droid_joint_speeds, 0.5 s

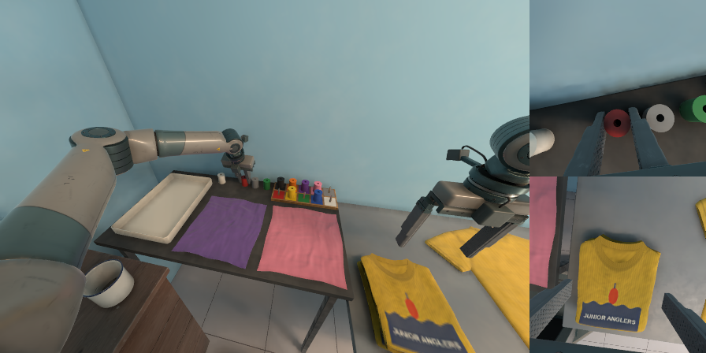R joints 104 64 -87 127 -75 98 -116, 457 -324 1009, 0 0 -100, 1 -100 0, 128. L joints 96 36 -106 85 -101 63 -131, 782 243 876, 37 -2 -93, -6 -100 0, 32. Torso joints 640. Base. Head 11 36. Camera 142 17 1381, 79 16 -58, 20 -98 0

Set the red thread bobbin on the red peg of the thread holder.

[0.00, 0.00, 0.00, 0.00, 0.00, 0.00, 0.00, 0.00, 0.10, 0.01, 0.05, 0.01, 0.08, 0.11, -0.04, 0.79, 0.000, 0.000, 0.000, 0.000, 0.00, 0.00]
